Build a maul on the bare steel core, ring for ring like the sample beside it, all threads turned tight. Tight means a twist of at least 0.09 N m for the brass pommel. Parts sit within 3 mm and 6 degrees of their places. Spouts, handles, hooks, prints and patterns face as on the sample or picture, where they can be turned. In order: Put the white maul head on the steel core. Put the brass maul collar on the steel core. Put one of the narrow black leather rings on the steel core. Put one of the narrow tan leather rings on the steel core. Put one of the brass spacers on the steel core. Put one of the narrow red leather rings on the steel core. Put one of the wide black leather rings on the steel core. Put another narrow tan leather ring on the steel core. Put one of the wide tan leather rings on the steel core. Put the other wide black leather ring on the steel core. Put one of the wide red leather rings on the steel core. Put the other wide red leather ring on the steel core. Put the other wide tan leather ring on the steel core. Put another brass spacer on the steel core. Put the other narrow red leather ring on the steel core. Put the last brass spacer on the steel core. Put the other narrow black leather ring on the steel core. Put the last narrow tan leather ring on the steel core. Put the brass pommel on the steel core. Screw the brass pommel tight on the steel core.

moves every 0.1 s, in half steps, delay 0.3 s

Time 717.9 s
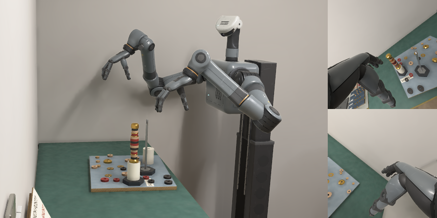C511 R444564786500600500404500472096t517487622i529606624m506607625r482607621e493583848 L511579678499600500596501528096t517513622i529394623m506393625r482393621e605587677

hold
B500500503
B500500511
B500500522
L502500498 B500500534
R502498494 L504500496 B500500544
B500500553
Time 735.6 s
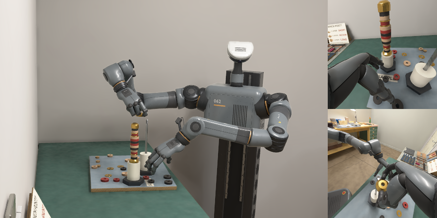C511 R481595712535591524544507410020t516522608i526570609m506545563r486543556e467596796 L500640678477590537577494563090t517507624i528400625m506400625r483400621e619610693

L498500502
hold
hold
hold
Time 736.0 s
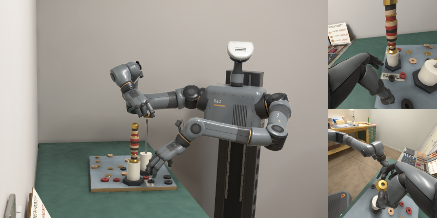C511 R485596711535591524543507410020t516522608i526570609m506545563r486543556e467598796 L500641676478591536578494563090t517507624i528400625m506400625r483400621e619610693

Li500499500m500506499r500501500
Rt506524490 Lt500502499i500497499m500528493r502519498
Lt500504499i500496499m500549473r504546485
Lt500506498i500496499m500546458r504554460
Lm500527462r502539448
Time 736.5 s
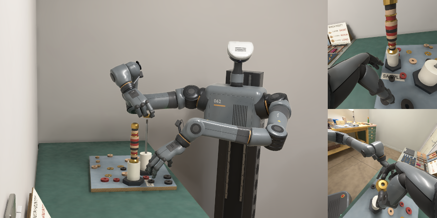C511 R485596711535591523543507410020t516522608i526570609m506545563r486543556e467598796 L500641676478591536578494563087t517507624i529398625m506409624r483405621e618610693

Lm500509478
hold
Lm500501495r500500495
Lm500500496
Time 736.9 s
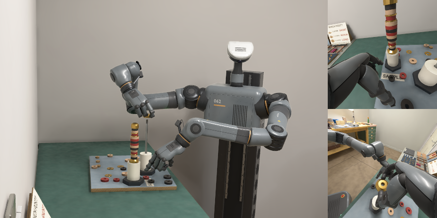C511 R485596710535591523543507410020t517521608i526570609m506545563r486543556e467598796 L500641676478591536578494563070t517513622i529396624m506455580r487460571e618610693

hold
hold
hold
hold
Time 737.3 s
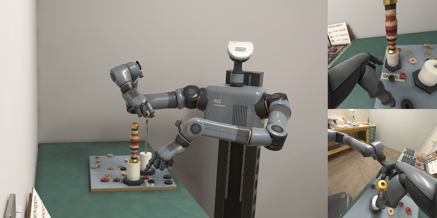C511 R485596710535591523543507410020t517522608i526570609m506545563r486543556e467598796 L500641676478591536578494563070t517513622i529396624m506456575r487460567e618610693

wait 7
R500506502 L506504502t500489502i500504501
R498512502 L512510505t500484502i499509501
R500516502 L514512505t500483497i499511501
R502518500 L512512503t500487493i499507499
R500524500 L512514503t501488486
R500534500 L512512505t501490487i500505493
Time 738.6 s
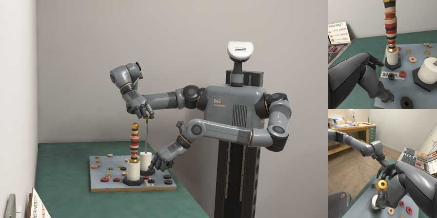C511 R485599711535591523543507410020t517522608i526570609m506545563r486543556e467599797 L503643677478591536578494563047t517496622i528408627m506456575r487460567e621611693

R500556500 L512512505t500497493i499509487
R500578502 L512512503t499497496i499511484
R502592502 L512514503t500497499i500504499
R500596500 L512514505t500488497i499509502m500500497r500500498
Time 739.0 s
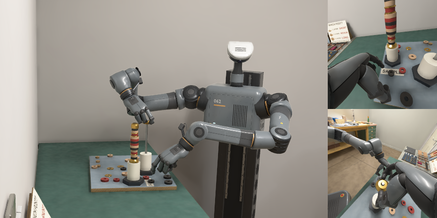C511 R485607711535591523543507410020t517522608i526570609m506545563r486543556e467602799 L505645677478591536578494563033t518485609i527416620m506456575r487460567e623613693

R500592500 L512514505t500499499i500501498m500501500r500500501
R502580500 L510514503t500494499i499509493m500500499r500500499
R502556500 L510512503t500506501i501493498m500500502r500500501
R500534500 L510512503t500504501i500497499
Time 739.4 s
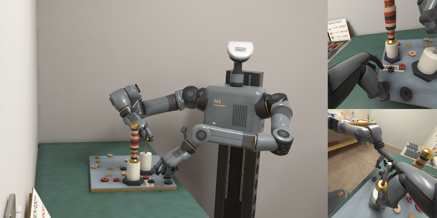C511 R485628711535590524543507410020t517522608i526570609m506545563r486543556e469611804 L507649678478591536578494563021t517479607i526426615m506456573r487460566e626615694

R502514502e500498506 L510512503i500497498m500500501
L508512503i500501497
R500498500 L504510502t500501500
L502510502
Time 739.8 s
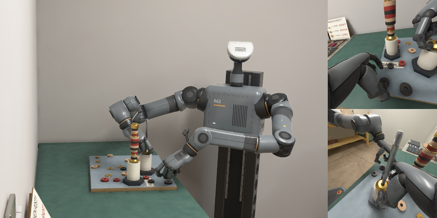C511 R485637711535590524543507410020t517522608i526570609m506545563r486543556e470613806 L509651678478591536578494563027t517483608i527423611m506456575r487460567e628617694

L502510502
L502510500
L502510500
L502510502
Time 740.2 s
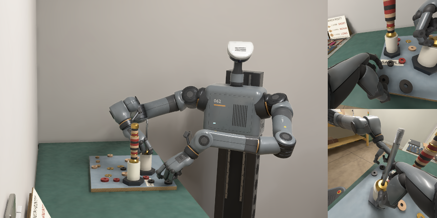C511 R485637711535591524543507410020t517522608i526570609m506545563r486543556e470613806 L510654679478591536578494563027t517484608i527423609m506456575r487460567e629618695

hold
hold
hold
R500500500t503513496i499487495
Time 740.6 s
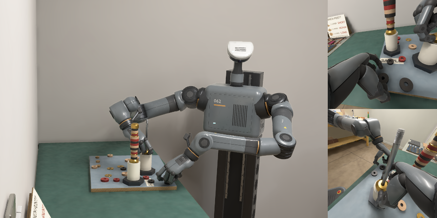C511 R485637711535591524543507410020t517522608i526570609m506545563r486543556e470613806 L510656679478591536578494563027t517484608i527423609m506456575r487460567e629619695

R500502500t500501500i500499500
Rt500499500i500501500
Rt500498500i500502500
Rt500497500i500502500
Rt500497500i500502500
Rt500495500i500505499m500499504r500498504
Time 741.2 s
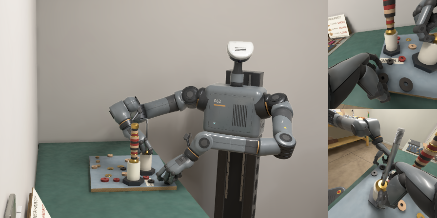C511 R485637711535591523543507410022t517520608i526572610m506545563r486543556e470613806 L510656679478591536578494563027t517484608i527423609m506456575r487460567e629619695

R500496500t500497499m500500506r500499505
R490488493m500500506r500499505
R477478486t500501500i500501500m500500506r500499505
R463472481500496500500i500499500m500500505r500499505
